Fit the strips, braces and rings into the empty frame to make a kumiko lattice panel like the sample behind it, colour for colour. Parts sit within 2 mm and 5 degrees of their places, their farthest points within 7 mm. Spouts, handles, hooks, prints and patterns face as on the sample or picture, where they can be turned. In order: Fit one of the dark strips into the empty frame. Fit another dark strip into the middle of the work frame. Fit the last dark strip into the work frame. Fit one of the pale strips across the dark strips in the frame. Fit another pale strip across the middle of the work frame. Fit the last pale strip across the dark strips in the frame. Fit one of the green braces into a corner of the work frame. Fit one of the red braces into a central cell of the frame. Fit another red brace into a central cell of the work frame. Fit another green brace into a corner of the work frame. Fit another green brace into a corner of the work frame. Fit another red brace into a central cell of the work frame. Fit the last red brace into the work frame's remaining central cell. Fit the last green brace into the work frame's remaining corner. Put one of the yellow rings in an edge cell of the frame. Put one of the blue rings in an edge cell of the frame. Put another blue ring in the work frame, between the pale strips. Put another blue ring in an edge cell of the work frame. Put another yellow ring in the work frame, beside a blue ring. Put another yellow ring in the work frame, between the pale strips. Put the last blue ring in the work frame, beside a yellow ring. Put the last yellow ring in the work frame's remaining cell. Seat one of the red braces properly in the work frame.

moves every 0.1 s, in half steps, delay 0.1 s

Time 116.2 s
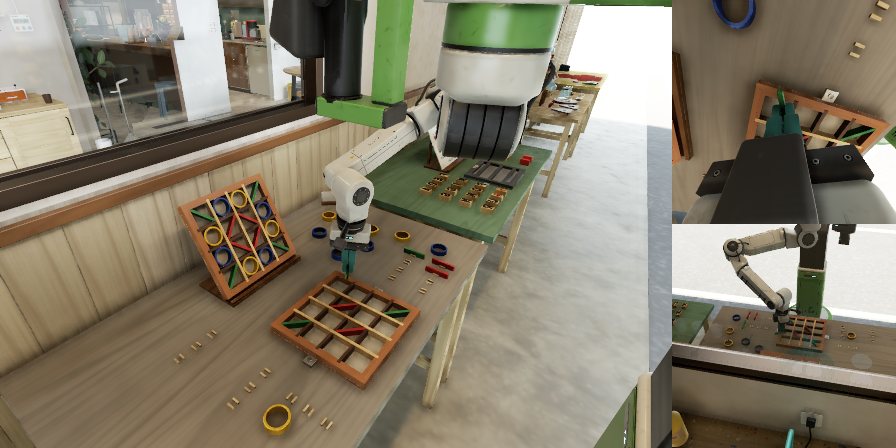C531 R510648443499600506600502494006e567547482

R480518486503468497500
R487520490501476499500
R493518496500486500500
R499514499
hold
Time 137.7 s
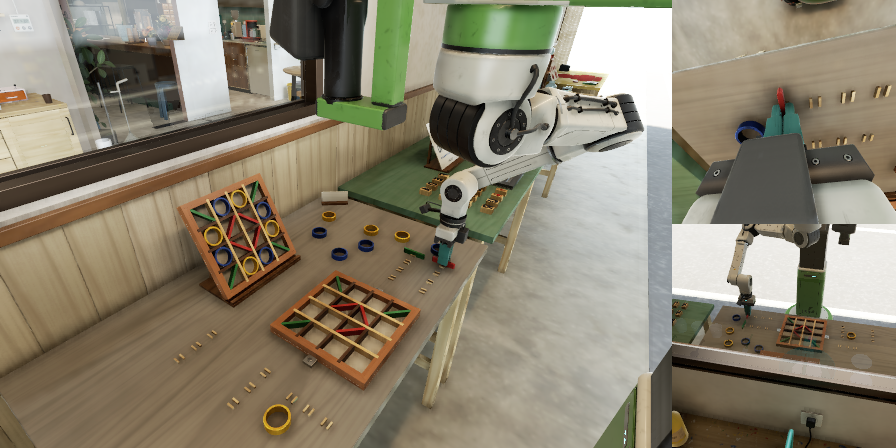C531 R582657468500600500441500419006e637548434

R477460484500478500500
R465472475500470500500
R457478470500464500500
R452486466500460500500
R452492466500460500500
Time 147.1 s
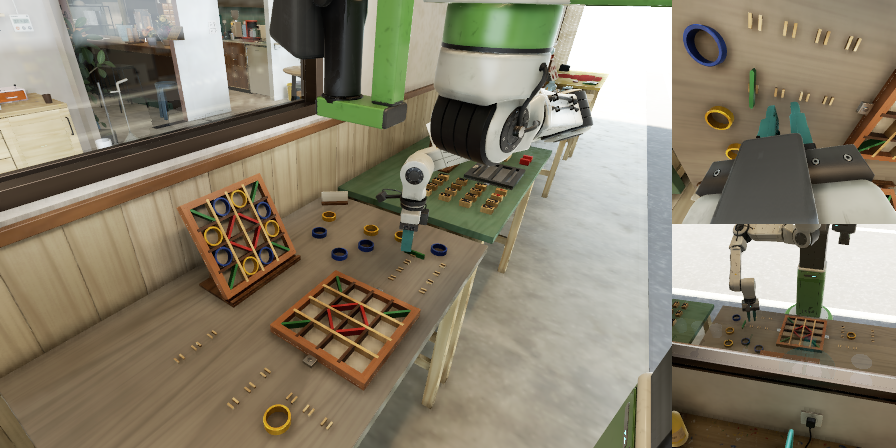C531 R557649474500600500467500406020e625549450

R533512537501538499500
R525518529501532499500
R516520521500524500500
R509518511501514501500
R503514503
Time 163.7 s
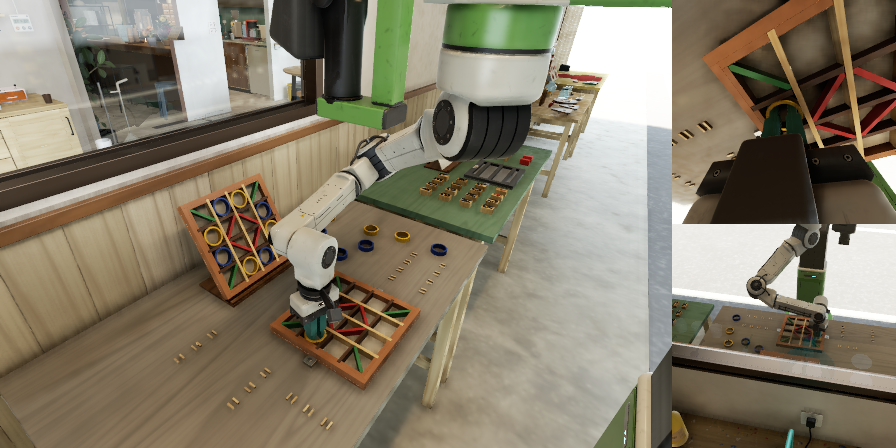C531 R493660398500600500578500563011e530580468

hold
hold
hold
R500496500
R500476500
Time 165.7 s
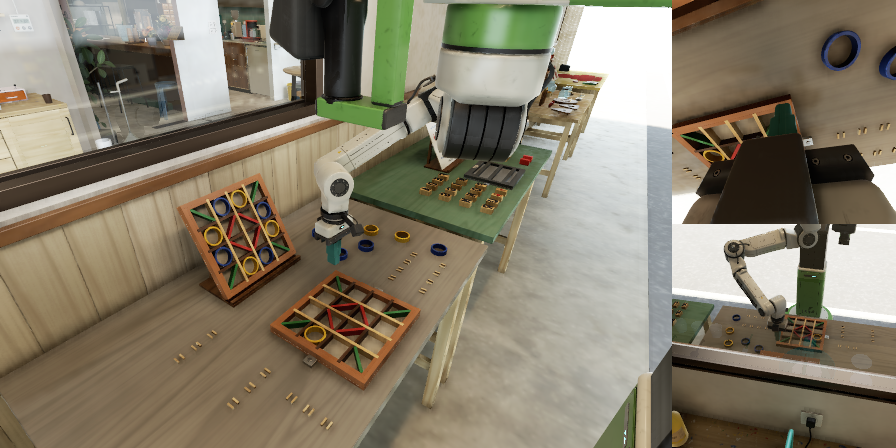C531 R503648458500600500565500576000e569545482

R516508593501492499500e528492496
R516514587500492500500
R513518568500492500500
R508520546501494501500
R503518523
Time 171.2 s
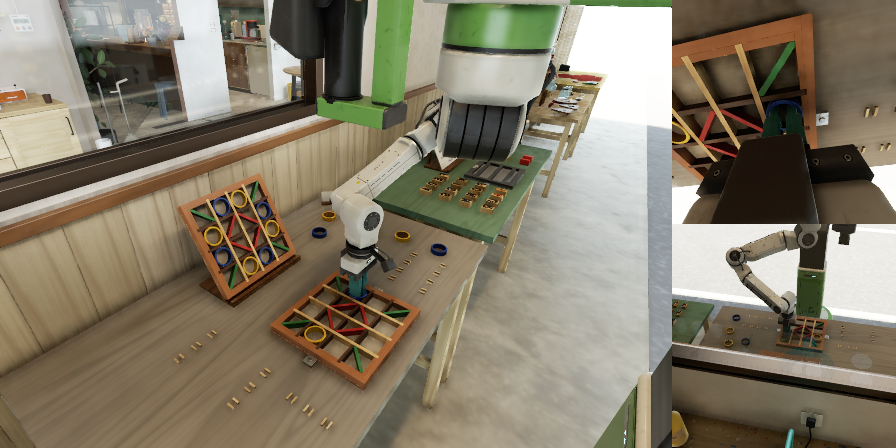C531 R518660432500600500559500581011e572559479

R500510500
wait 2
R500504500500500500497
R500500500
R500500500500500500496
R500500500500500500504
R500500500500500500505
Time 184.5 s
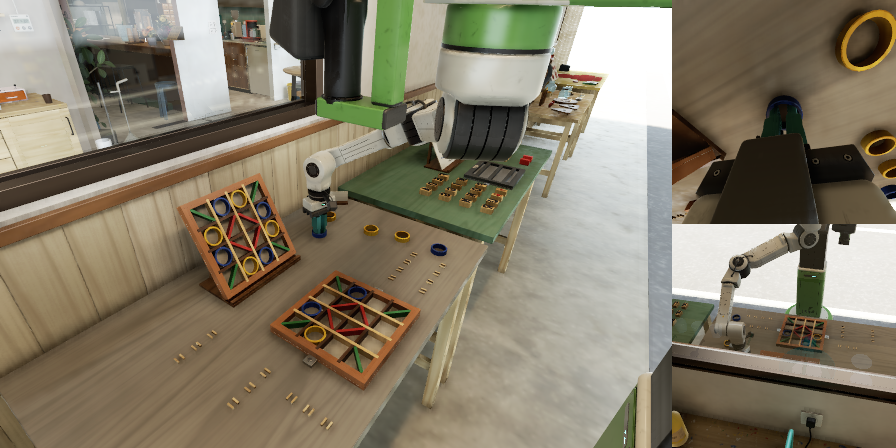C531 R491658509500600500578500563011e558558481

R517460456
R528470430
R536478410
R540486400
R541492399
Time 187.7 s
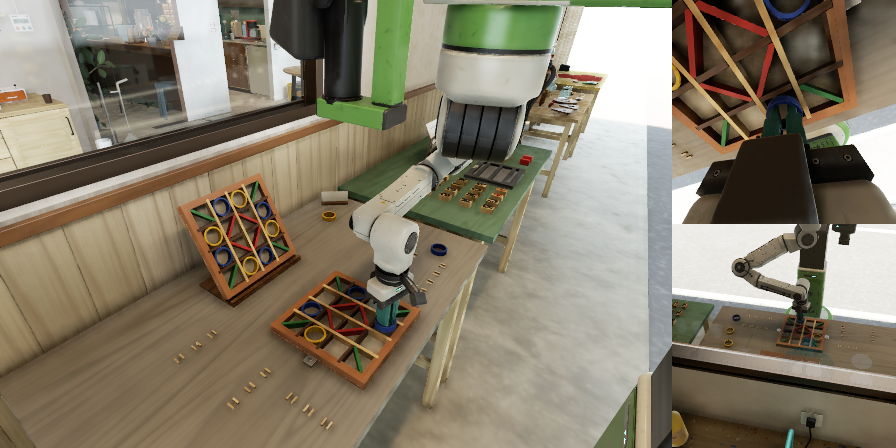C531 R533656404500600500578500563011e577576472

R500512500
R500512500
R500512500
R500512500
R500514500e506508494
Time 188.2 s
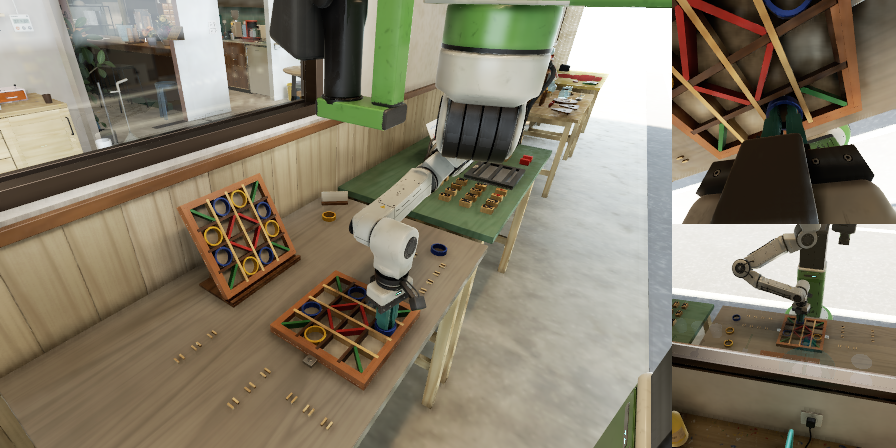C531 R533658404500600500578500563011e576577471

R500514500
R500512500
hold
hold
R500504500500500500497
R500500500
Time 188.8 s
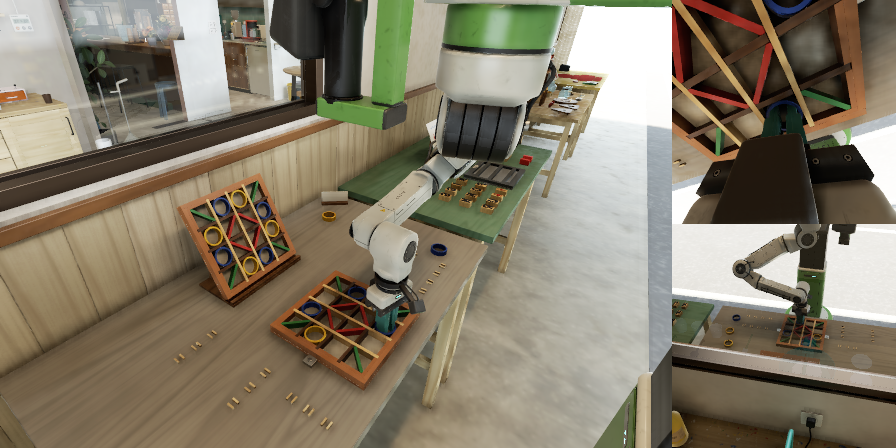C531 R533660404500600500578500563011e577578471

R500500500500500500496
hold
hold
R500496500
R500476500
R502456504500500500495e506480508
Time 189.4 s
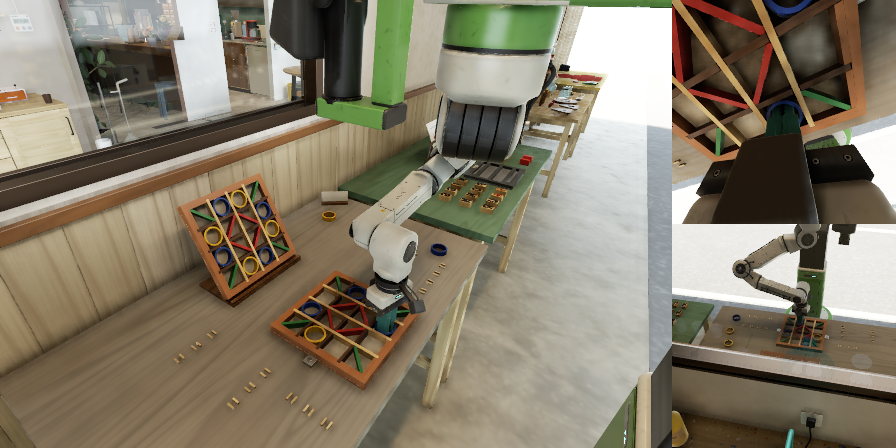C531 R533660404500600500578500563005e577578471

R501454523500502500500e516462512
R500464547500504500500e526440519
R500474575500506500500e537414522
R501480595500506500500e543398519
R501486603500508500500e541398512
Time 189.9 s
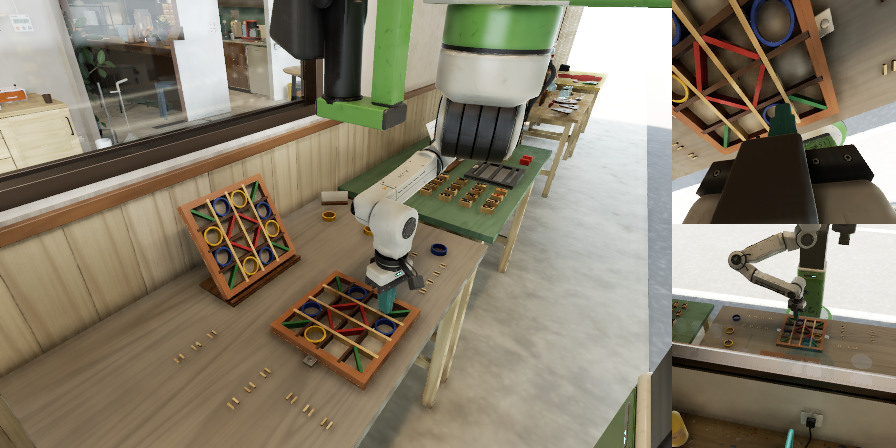C531 R533650413500600500579500561000e582565475

R501494603500508500500e537412505
R500498605500506500500e531422502
R501500606500506500500
R501500606500508500500
R500500605501508501500e518458495
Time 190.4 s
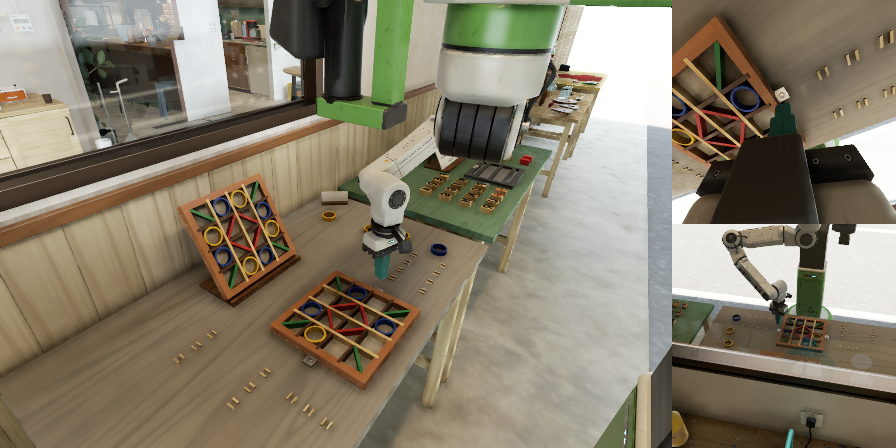C531 R533648444501600500583500555000e591539476

R500498605501506501500e536488485
R501500603500506500500e532500486
R502500602500506500500e518498492
R501500603500506500500
R503500605500508500500
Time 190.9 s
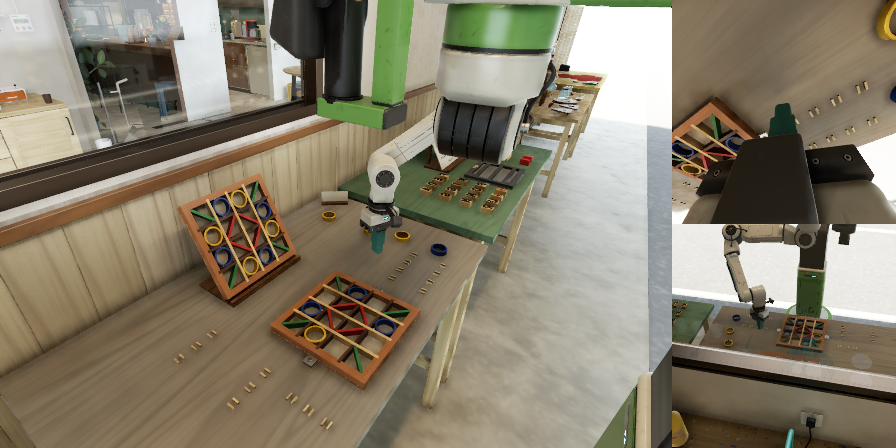C531 R533648469500600500586500551000e596536474

R500500605501508501500
R501502603501506501500
R501504603500506500500
R501508600500506500500
R501514592501506499500
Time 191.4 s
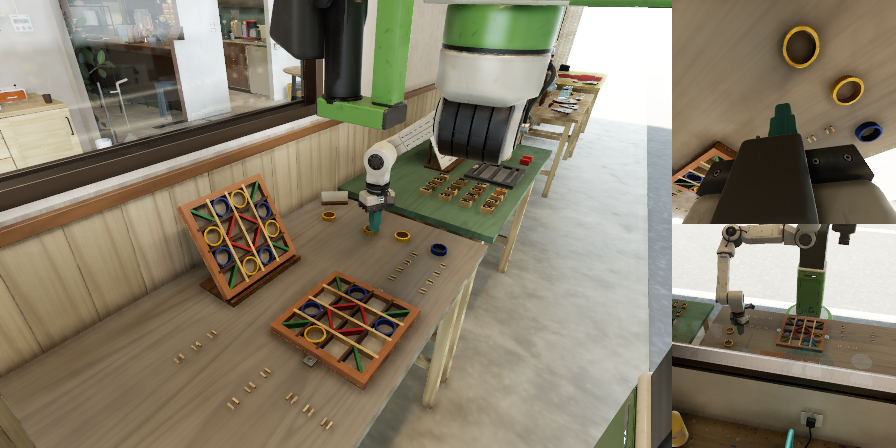C531 R533649500500600499590500544000e593541475

R502518574503506500500
R500520550501504501500
R502518524
R500514506
R500508500
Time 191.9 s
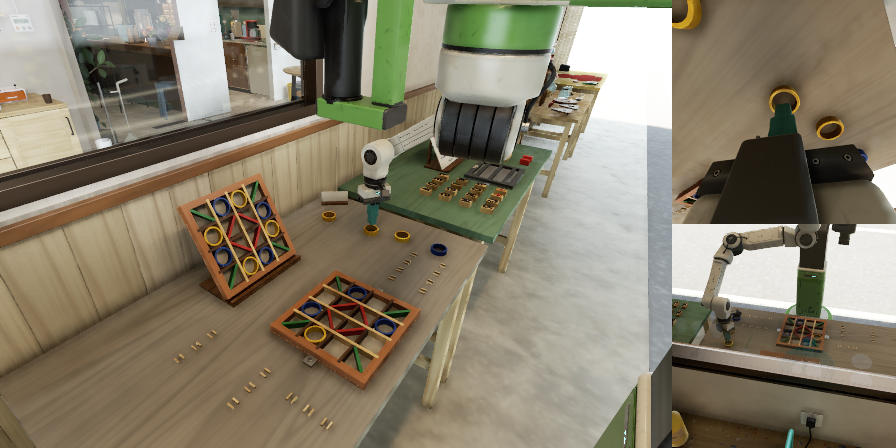C531 R534654514500600500591500541000e589547476

hold
hold
hold
R500508500500502500500
R500516500
R499524499
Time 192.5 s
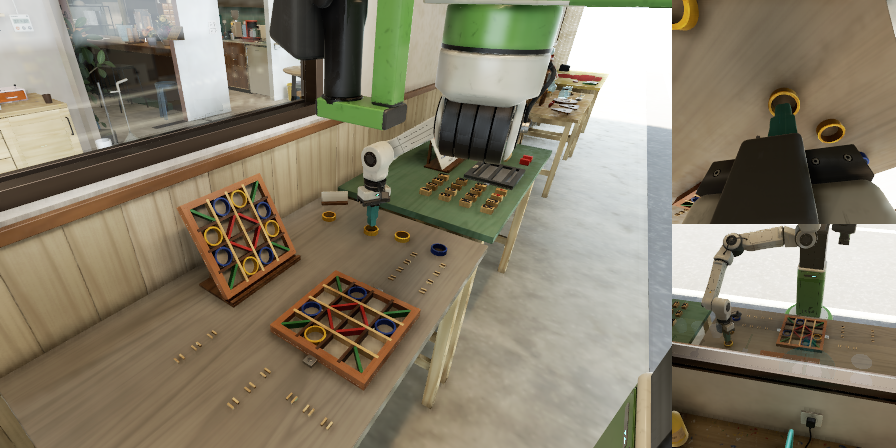C531 R534655514500600500591500541000e589548476

R500524500
R500522500
R500516500500500500514
R500508500
hold
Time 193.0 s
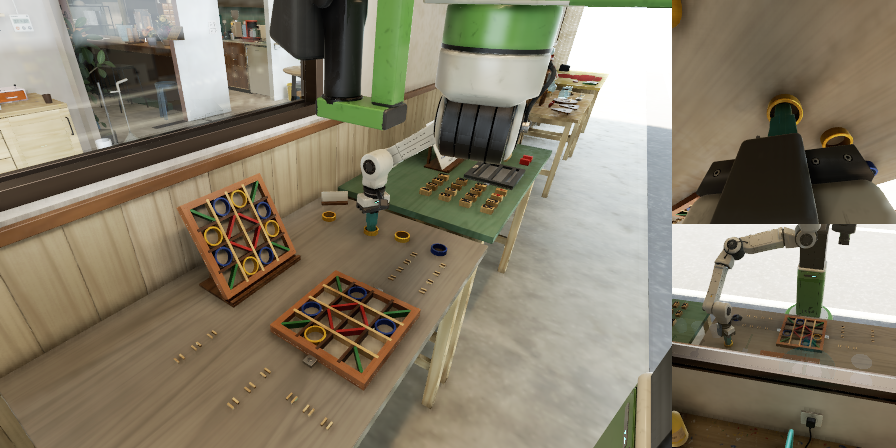C531 R533661514500600500591500541000e587553476

hold
R500500500
hold
hold
hold
R501474499
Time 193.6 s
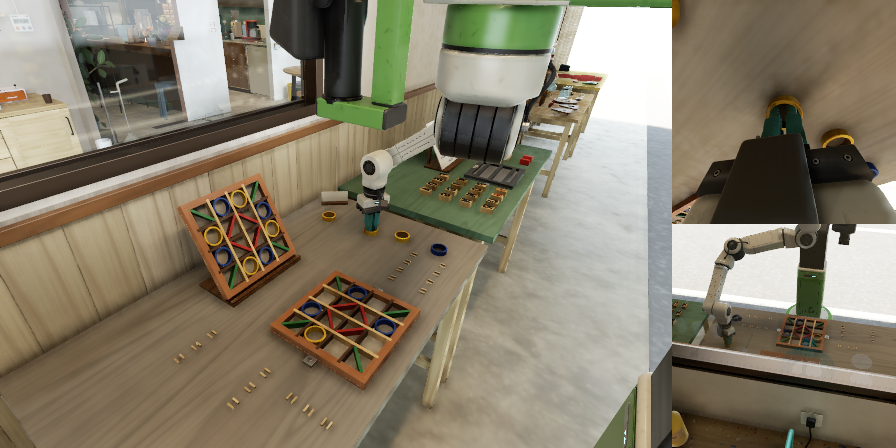C531 R533661514500600500591500540011e587553476

R501448496
R499444477
R496460452
R497472422
R496478402
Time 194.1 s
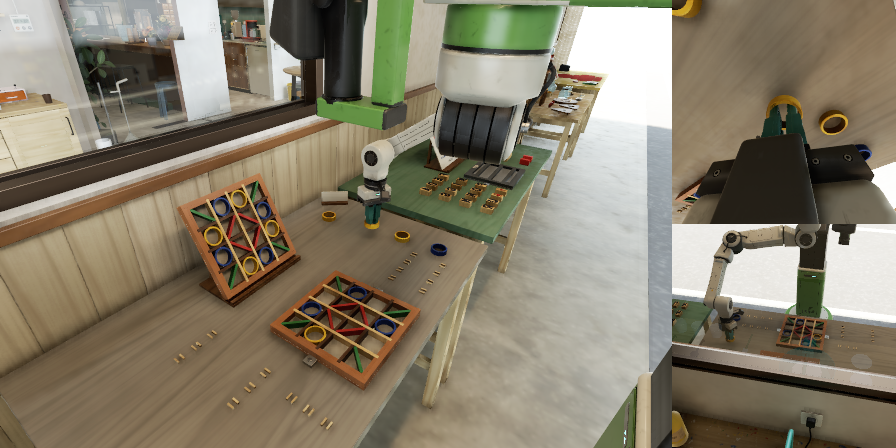C531 R533651509500600500591500541011e591544476

R495486393e517468494
R496492391e514482494
R495496393
R495498393
R495500393
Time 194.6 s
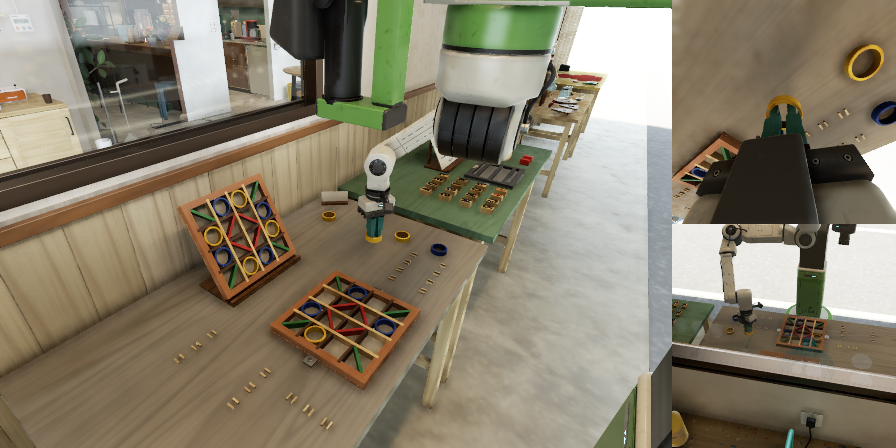C531 R532648479500600500591500540011e595536475

R496500391
R496500391
R496500391e490530504
R495502393e489546503
R495504393e480556503
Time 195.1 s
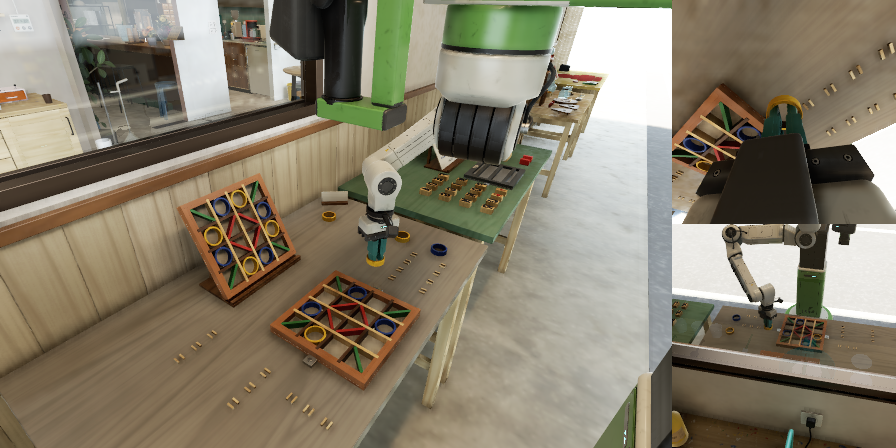C531 R531648450500600500591500541011e592542476

R496508397e475566501
R495514404e474576498
R497518425
R497522448
R501520473
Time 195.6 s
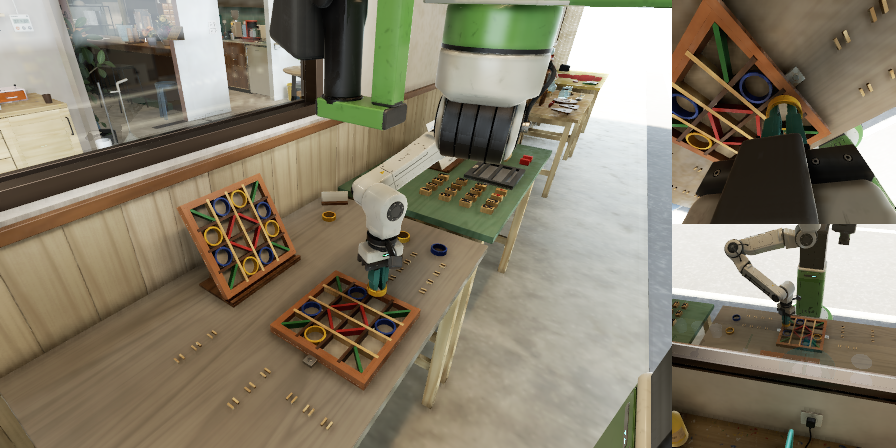C531 R530652426500600500591500540011e586559475

R500514492
R500508500
R500502500
hold
hold
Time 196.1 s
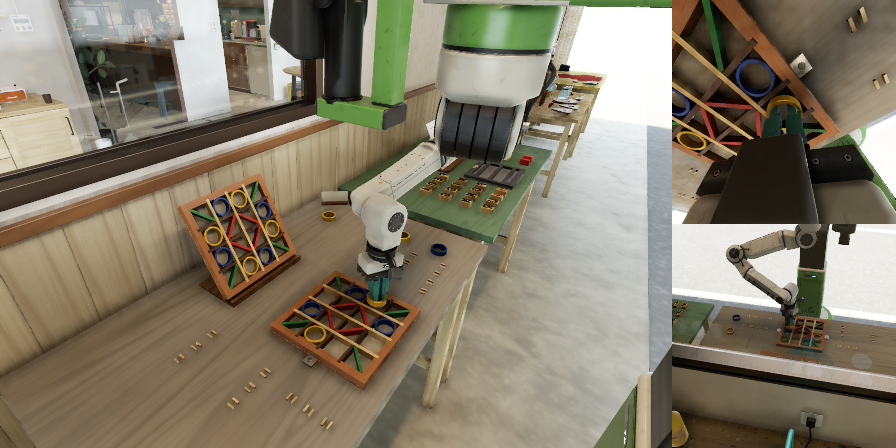C531 R530654424500600500591500540011e585561475

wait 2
R500502500
R500504500
R500506500
R500508500
R500510500
R500512500
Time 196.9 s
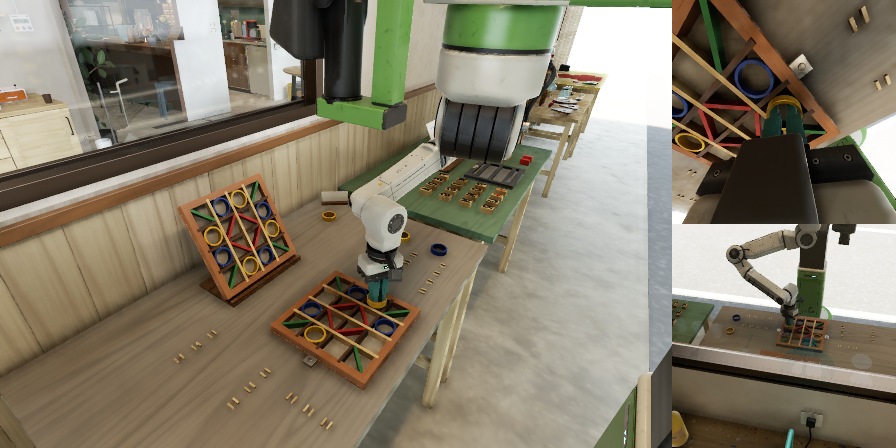C531 R530656424500600500591500540011e585562475

R500512500
R500512500
R500514500
R500514500
R500514500
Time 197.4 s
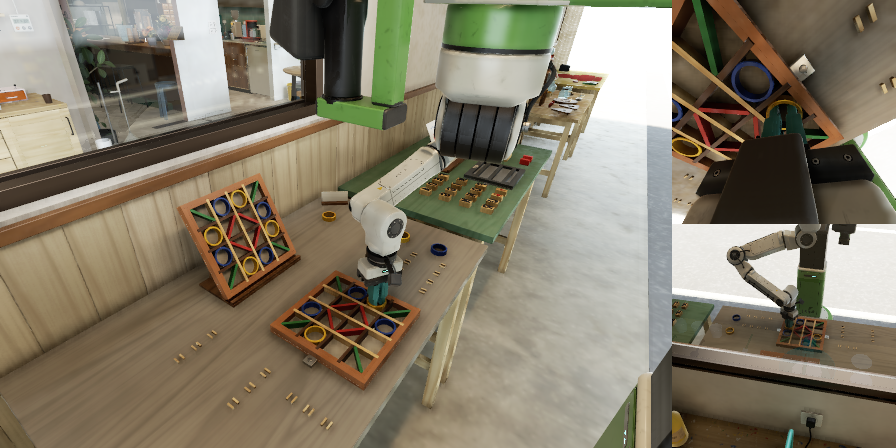C531 R529659424500600500591500541011e585564474

hold
hold
R500504500500500500497
R500500500e504504496
R500500500500500500496
R500500500500500500504
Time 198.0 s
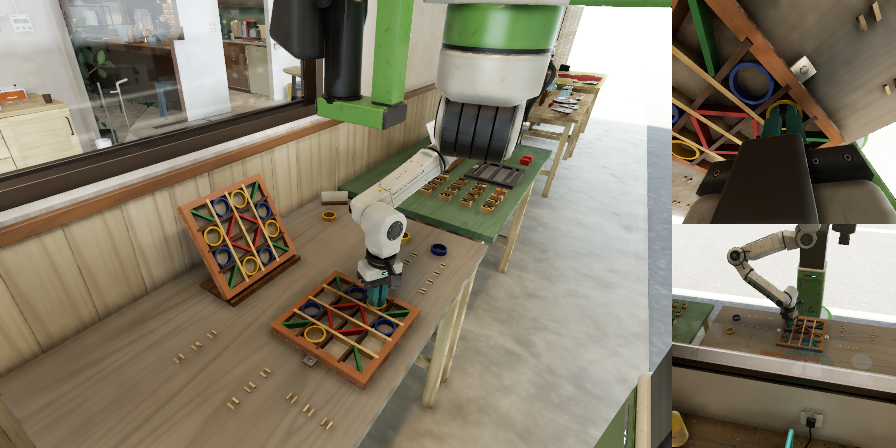C531 R529660424500600500591500541005e585564474

hold
R500496500
R500476500
R502458504500500500495
R509456520500502500500
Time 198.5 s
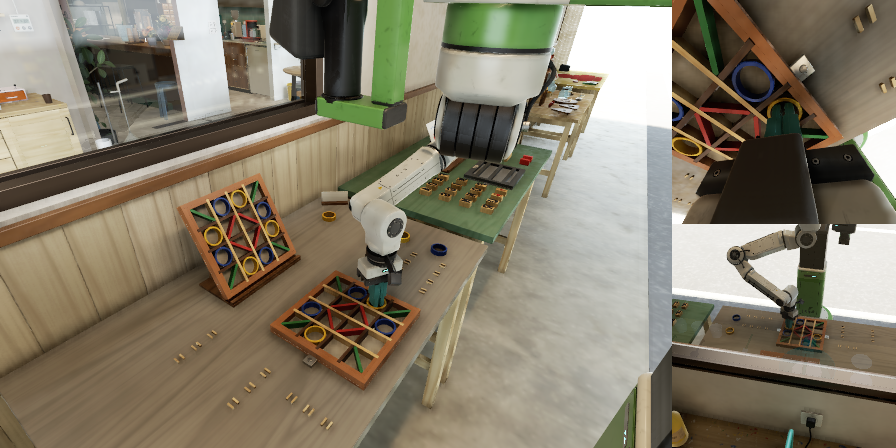C531 R530655424500600500591500541005e585561475

R515466542500504500500e534444502
R524474567500506500500e548430496
R532480588500508500500e551420490
R535486597500510500500e545420488
R535492597500510500500e542432485
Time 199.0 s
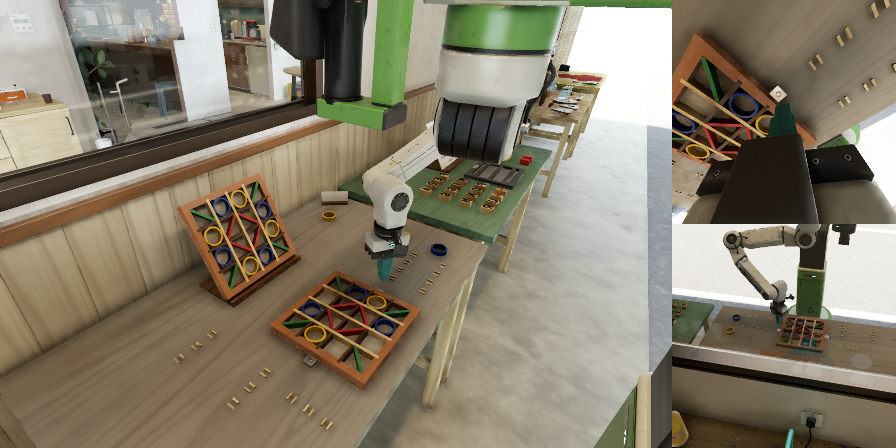C531 R535649440500600500593500536000e594547474

R535496597500508500500e538448484
R532500597500508500500e550480473
R533500595500508500500e545490473
R536500595500508500500e546502472
R535500597501508501500e542512471
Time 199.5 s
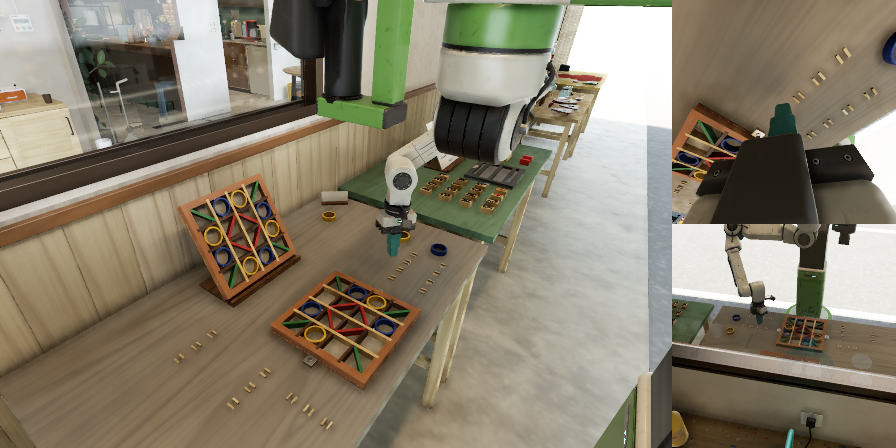C531 R545648469500600500596500528000e608536467

R535500597501508501500e529514478
R533502595501508499500e515508490
R533504595501508499500e501510499
R533508593500508500500
R530512587500508500500
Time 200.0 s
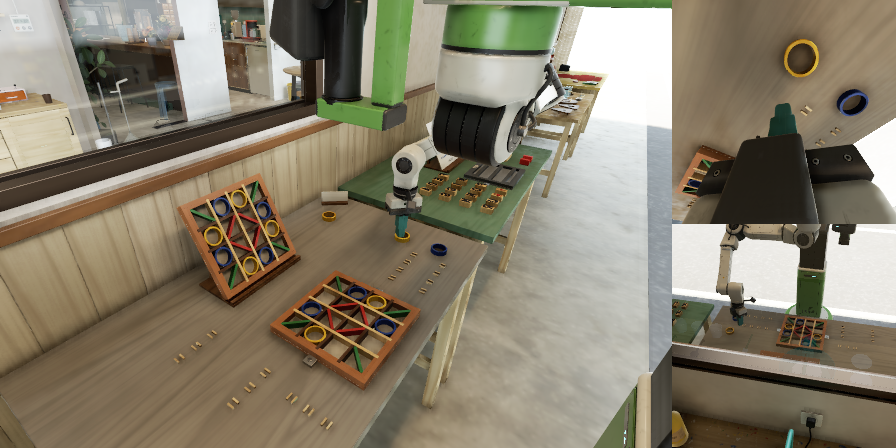C531 R554649494500600500598500520000e612539465

R524518567500508500500
R515520545501506501500
R509518522
R503514506
R500508500501500499500
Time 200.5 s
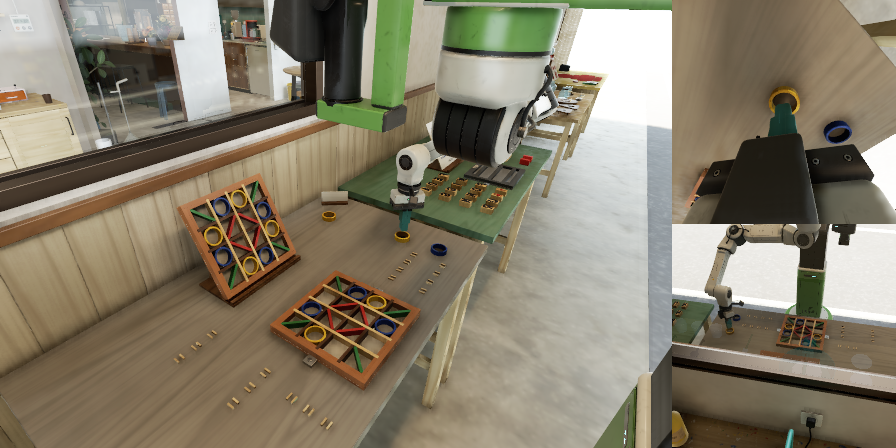C531 R558654505500600500599500516000e610545465

hold
hold
hold
R500508500
R501518499
R501524499
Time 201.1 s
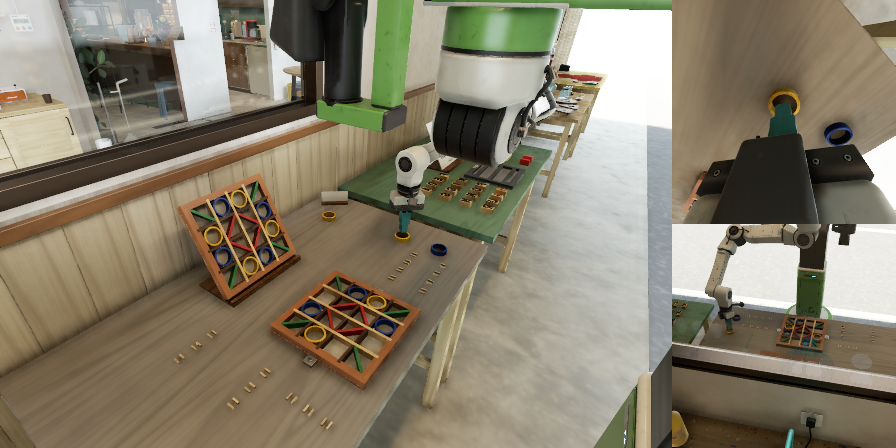C531 R558655505500600500599500516000e610545465

R500524500
R500522500
R500518500500500500514
R500510500
hold
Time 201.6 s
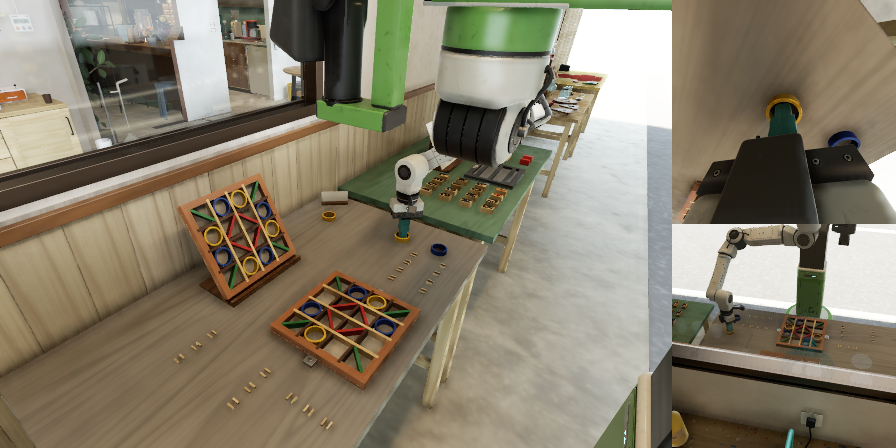C531 R558661505500600500599500516000e608550466

hold
hold
hold
hold
hold
R500474500
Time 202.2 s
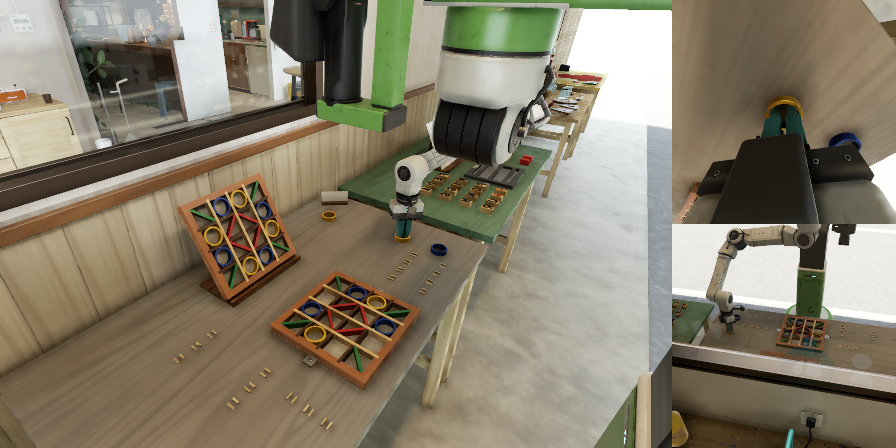C531 R558661505500600500599500516011e608550466

R497450497
R485446483
R471460464
R455470443
R443478426
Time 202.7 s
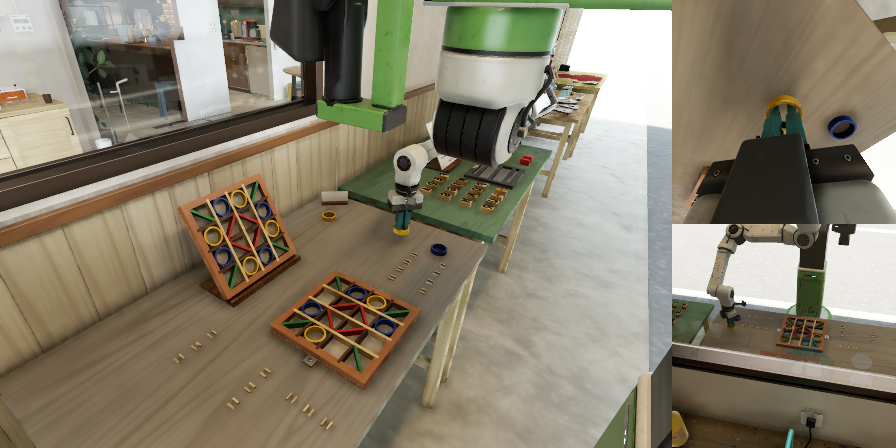C531 R554651500500600500599500516011e609540466

R437486421e482488513
R436494420
R436498420
R436500417
R437498418
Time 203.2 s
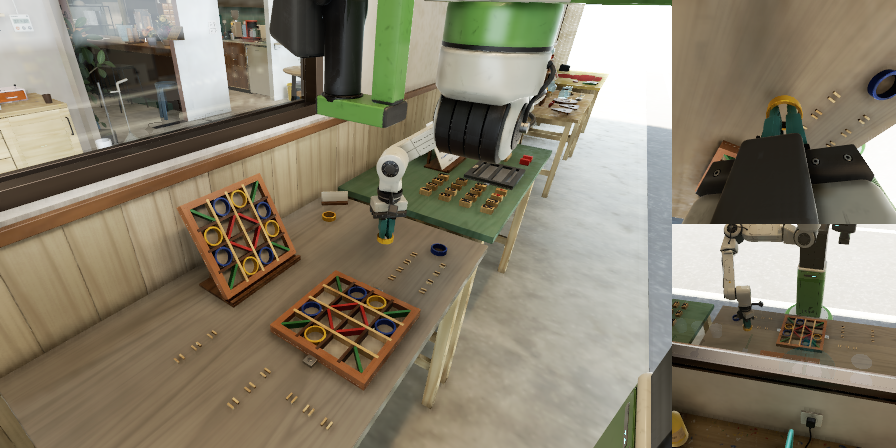C531 R537648479500600500599500516011e601539472

R437498421
R436500422e451530522
R436500420
R436500420
R436500420
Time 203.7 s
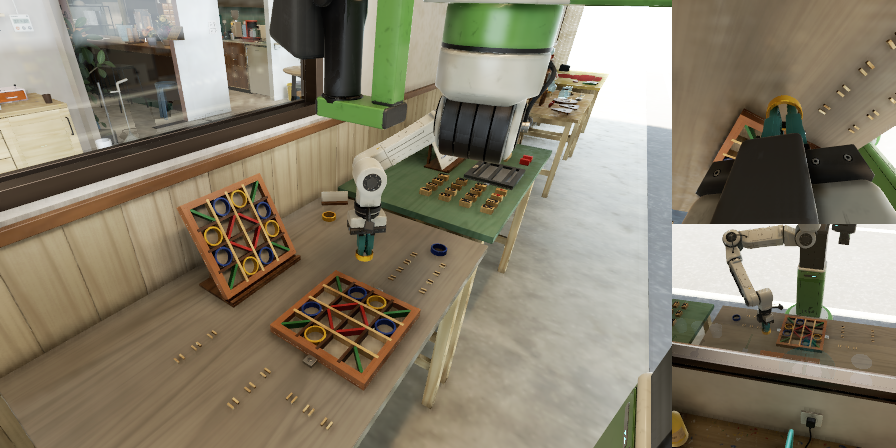C531 R520648457500600500599500516011e585547478

R437500421e425546515
R437502421e422552509
R440510421
R443514426
R455520443
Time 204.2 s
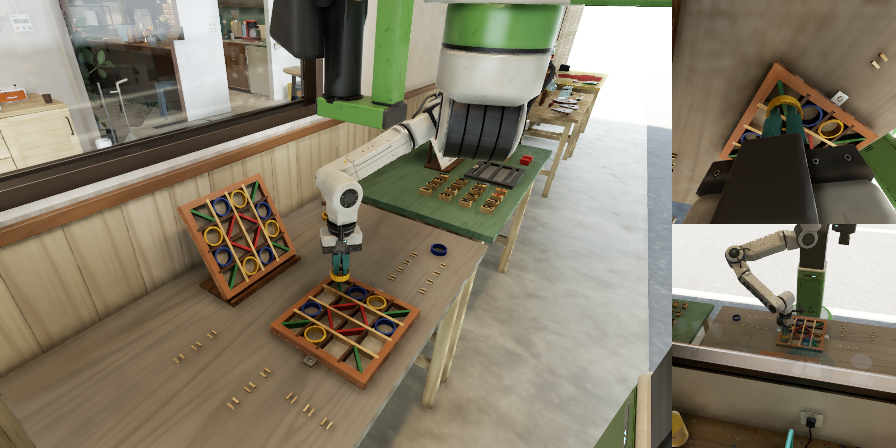C531 R504650436500600500599500516011e563560480

R469522463
R485520481
R496514493
hold
hold
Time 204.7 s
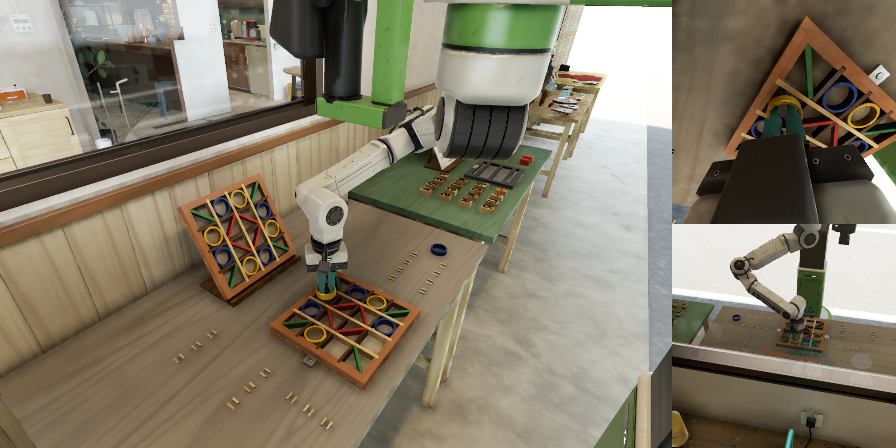C531 R498655429500600500599500516011e556565479

R501500501
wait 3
R500500500
R500502500
R500504500
R500508500
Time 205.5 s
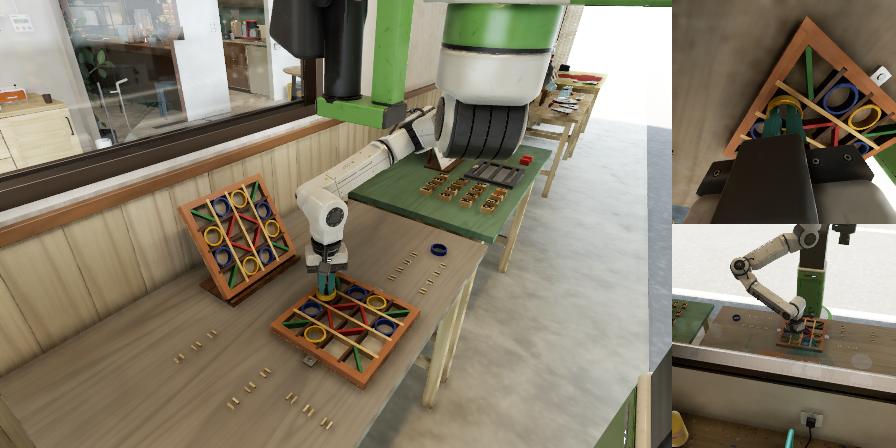C531 R498655429500600500599500516011e557565479

R500510500
R500512500
R500512500e504512496
R500512500
R500512500
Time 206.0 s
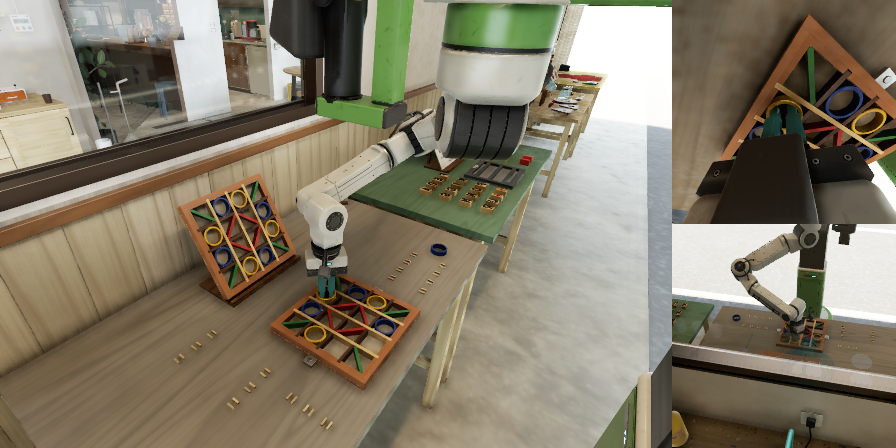C531 R498658429500600500599500516011e557567478

R500512500
R500512500
R500512500
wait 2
R500504500500500500497
R500502500
R500500500500500500496
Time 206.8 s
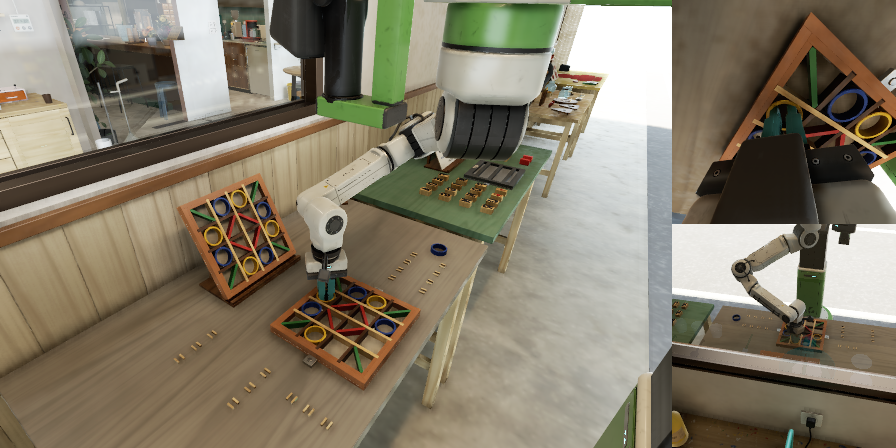C531 R498660429500600500599500516011e557568477

R500500500500500500504
hold
hold
hold
R500496500
R500476500
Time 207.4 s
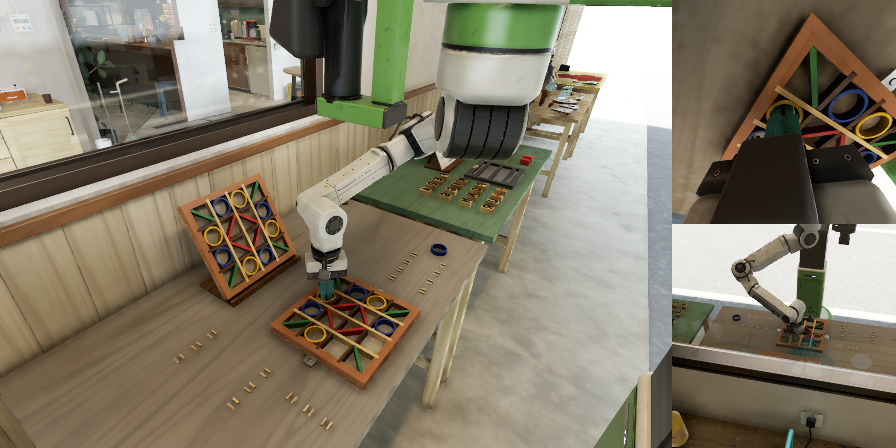C531 R498660429500600500599500516005e557568478

R504458501500500500495
R520456514
R540464527e555464509
R565472542e586456505
R583480555
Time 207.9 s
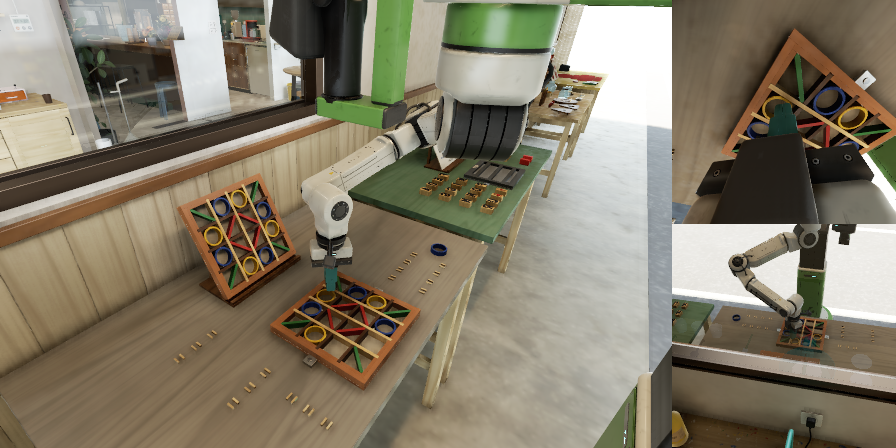C531 R502651432500600500599500516000e562561480

R591488561
R591494561
R591496561e600446474
R591498561
R591500561
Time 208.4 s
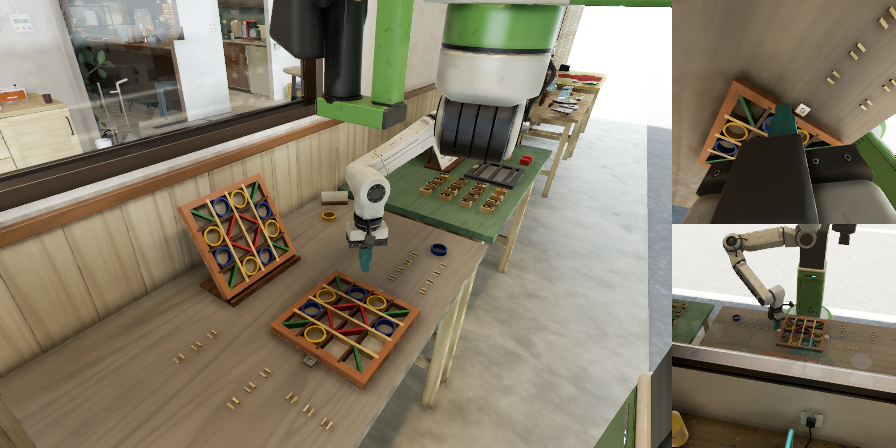C531 R528648449500600500599500516000e594543475

R591500561e581450461
R591500561e589474447
R591500561e586486441
R591500561e583496436
R591500561e573498437
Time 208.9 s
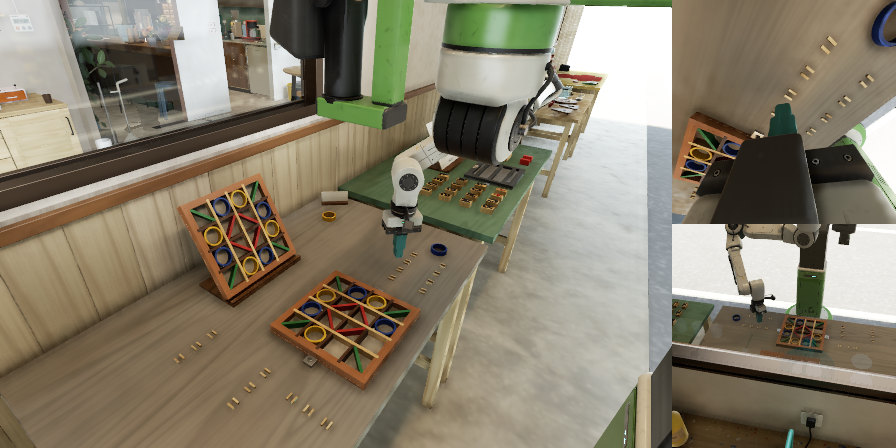C531 R552648466500600500599500516000e617536461

R592502560e568508435
R589504560e554508444
R588508559e537506461
R581512555
R565518542
